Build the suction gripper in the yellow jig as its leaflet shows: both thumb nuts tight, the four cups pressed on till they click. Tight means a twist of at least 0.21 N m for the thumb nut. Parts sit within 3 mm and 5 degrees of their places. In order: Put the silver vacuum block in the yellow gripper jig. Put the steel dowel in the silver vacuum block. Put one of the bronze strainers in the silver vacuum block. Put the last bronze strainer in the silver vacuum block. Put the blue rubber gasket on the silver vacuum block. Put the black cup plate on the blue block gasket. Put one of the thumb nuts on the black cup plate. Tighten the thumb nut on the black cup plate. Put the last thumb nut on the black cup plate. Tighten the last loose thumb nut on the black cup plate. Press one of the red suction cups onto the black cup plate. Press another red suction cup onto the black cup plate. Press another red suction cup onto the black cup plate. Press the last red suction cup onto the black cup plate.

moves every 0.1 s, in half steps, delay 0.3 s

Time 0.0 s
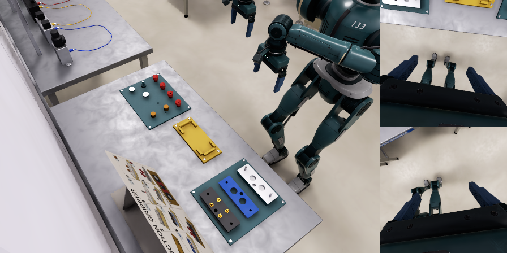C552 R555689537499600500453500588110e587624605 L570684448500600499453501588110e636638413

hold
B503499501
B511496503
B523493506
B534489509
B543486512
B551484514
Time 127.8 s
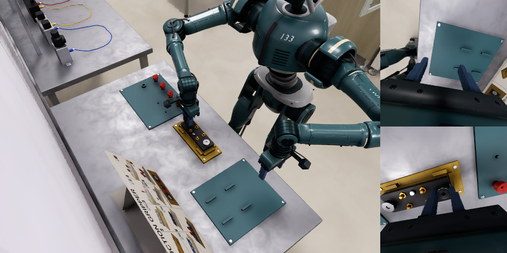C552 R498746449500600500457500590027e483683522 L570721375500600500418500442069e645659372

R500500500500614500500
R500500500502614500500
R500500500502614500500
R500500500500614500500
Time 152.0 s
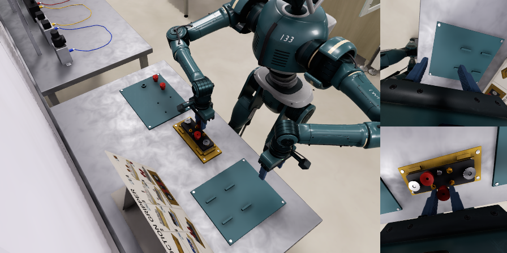C552 R513739436499600502443498582026e488683509 L570721375500600500418500442069e645660372

hold
hold
hold
hold
R500504500
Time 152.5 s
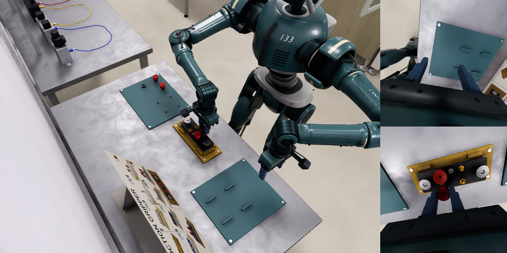C552 R515739432499600501443499582026e491683503 L570721375500600500418500442069e645660372

R500508500498500498500
R500512500
R498512500
R498512500
R500512500
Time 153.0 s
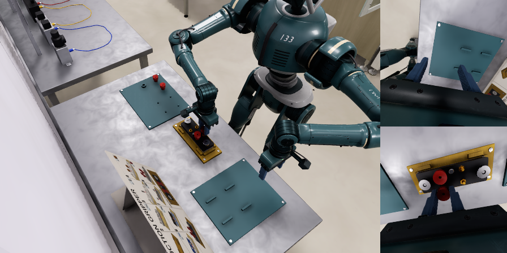C552 R515740432500600500443500582026e490684503 L570721375500600500418500442069e645660372

R500512500
R500512500
R500512500
R500512500
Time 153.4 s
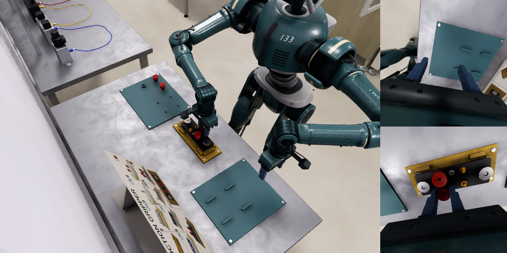C552 R515743432500600500443500582026e491685504 L570721375500600500418500442069e645660372

hold
R500508500
R500504500
R500500500
R500496500
hold
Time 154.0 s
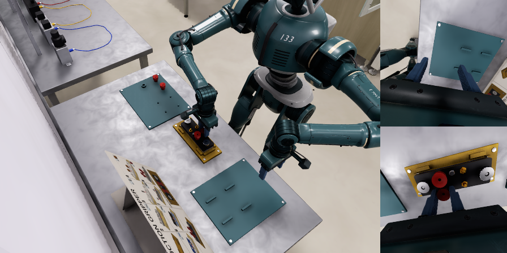C552 R515743432500600500443500582026e491686503 L570721375500600500418500442069e645660372

hold
R500496500500500498514
R500496500500500498508
hold
hold
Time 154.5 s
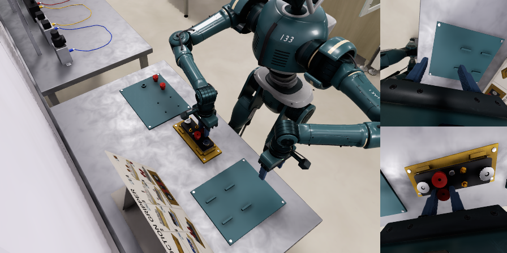C552 R515743432500600500443500582026e491685504 L570721375500600500418500442069e645660372

R500494500
R500478502
R496466506
R487464520
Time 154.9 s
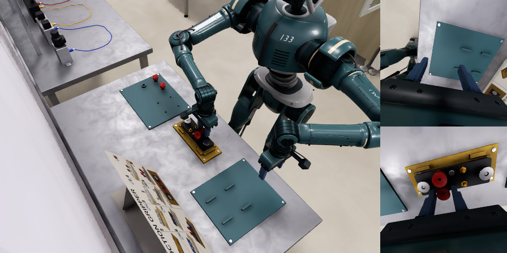C552 R515742432500600500443500582034e491685504 L570721375500600500418500442069e645660372

R475472537
R466488555
R458502569500500500503
R448510586
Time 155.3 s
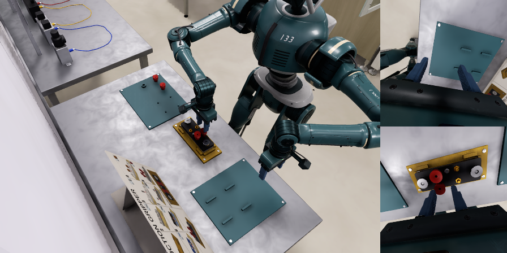C552 R513736435500600500443500582034e489682506 L570721375500600500418500442069e645660372

R441512596
R437512602
R439510602
R439510602
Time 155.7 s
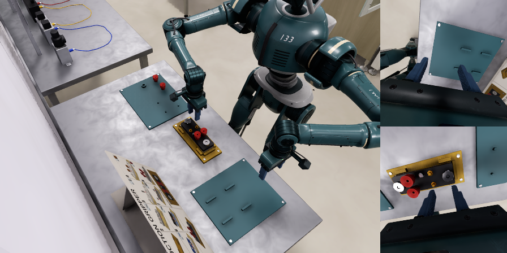C552 R503736451500600499443501582037e483681521 L570721375500600500418500442069e645660372

R437512600502500500503
R437512600
R437510600
R437510602
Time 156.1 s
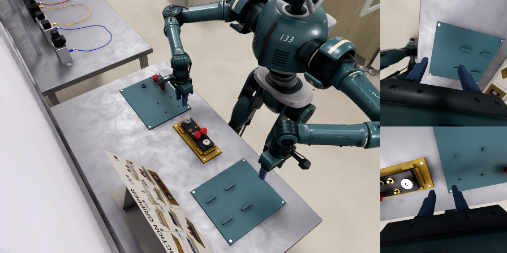C552 R489738474500600499443501582037e481680546 L570721375500600500418500442069e645660372

R439512598
R445510590
R454508573500500502503
R469506551
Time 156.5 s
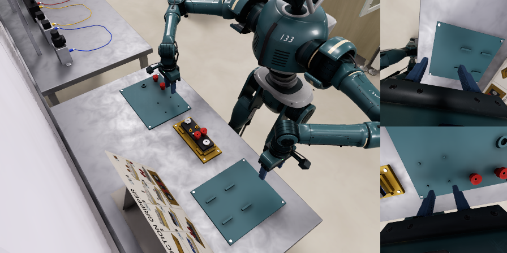C552 R475741496500600500443500582040e486678567 L570721375500600500418500442069e645660372

R481504533
R490502514
hold
hold
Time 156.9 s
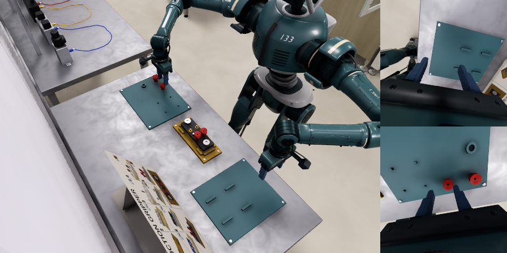C552 R467742510500600500443500582043e492676579 L570721375500600500418500442069e645660372

hold
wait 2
R500514502
R500528504
R498536504
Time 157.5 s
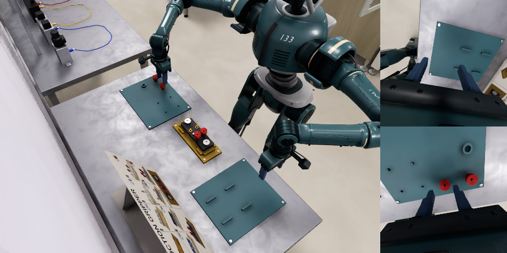C552 R466743511500600500443500582043e492675580 L570721375500600500418500442069e645660372

R498538502
R500536502
R502530502
R500516500
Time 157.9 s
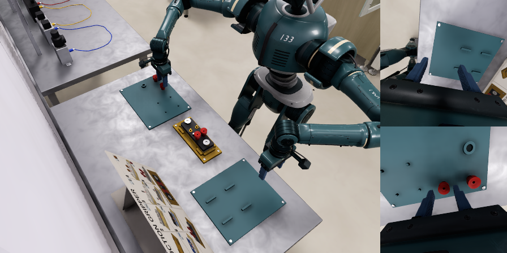C552 R466749511500600500443500582043e492677580 L570721375500600500418500442069e645660372

hold
hold
R500500500500500500472
hold
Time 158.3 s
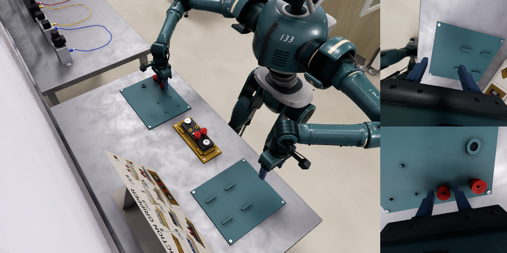C552 R466754511500600500443500582043e492679579 L570721375500600500418500442069e645660372

hold
hold
hold
hold
hold
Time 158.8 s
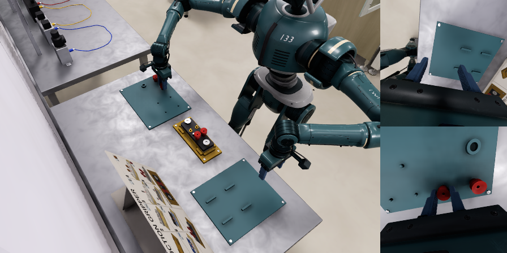C552 R466754511500600500443500582026e492679579 L570721375500600500418500442069e645660372

hold
R500482500
R500462500
R500444498
R502434494e498474502
R509438480e492478490
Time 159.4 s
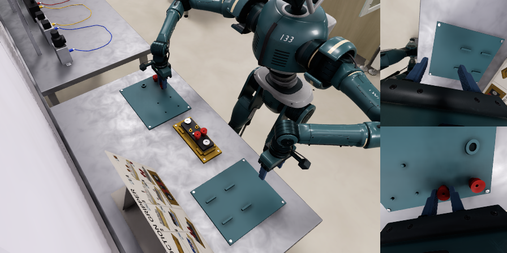C552 R466751511500600500443500582026e492678579 L570721375500600500418500442069e645660372

R519452461e485494476
R526476443e479506463
R534494427
R541502411
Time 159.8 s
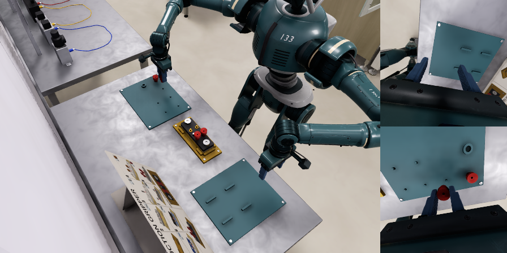C552 R467738508500600500443500582026e492674580 L570721375500600500418500442069e645659372

R549504397
R551504390
R553504390
R551506392e485512390
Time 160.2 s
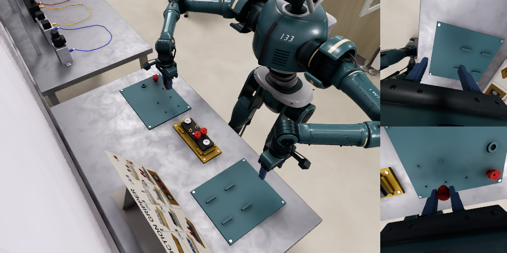C552 R475737491500600500443500582026e486676568 L570721375500600500418500442069e645659372

R551506392e493508390
R553504390
R551504392
R547504401
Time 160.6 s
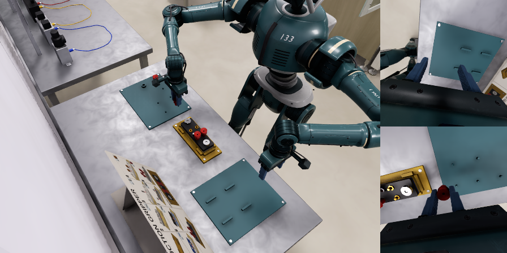C552 R487738468500600501443499582026e481680545 L570721375500600500418500442069e645659372

R540502415
R530502437
R519502459
R509500482
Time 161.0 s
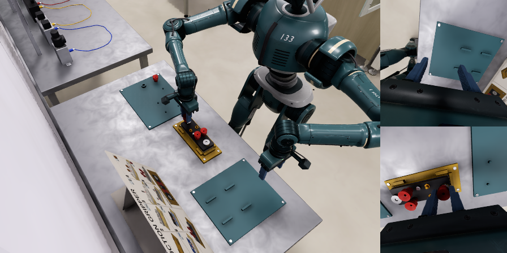C552 R498739445500600501443499582026e483682522 L570721375500600500418500442069e645659372

R502500494
R500500500
hold
hold
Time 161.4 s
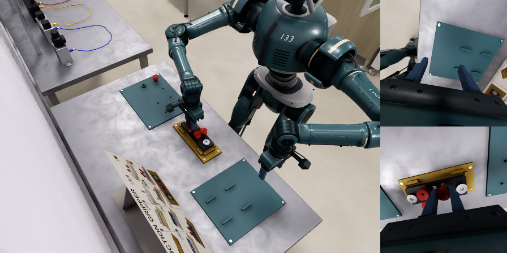C552 R501739438500600500443500582026e486682512 L570721375500600500418500442069e645659372

R500506500
R500510500
R500512500
R500512502
R500512502
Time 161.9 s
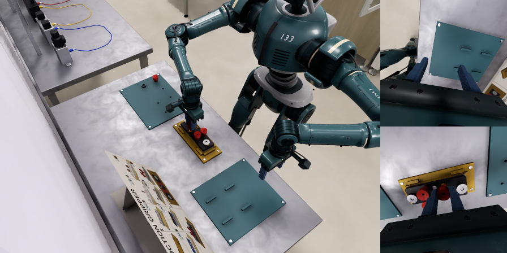C552 R501739438500600500443500582026e486683512 L570721375500600500418500442069e645659372

R500514502
R500514500
R500512500
R500512500
